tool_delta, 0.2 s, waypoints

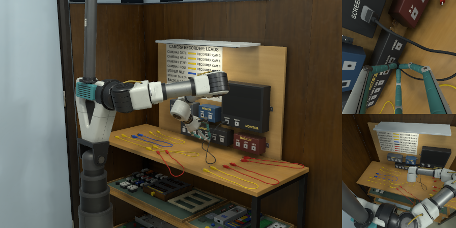R 191 655 2226, 53 66 54, -52 75 -41, 7, tips 0 -14 200, 7 2 198, -7 2 198. Base. Camera 717, 0 23 97, 100 1 0

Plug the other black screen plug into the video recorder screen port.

R500494506500501501493t500500500i491500497m509499497
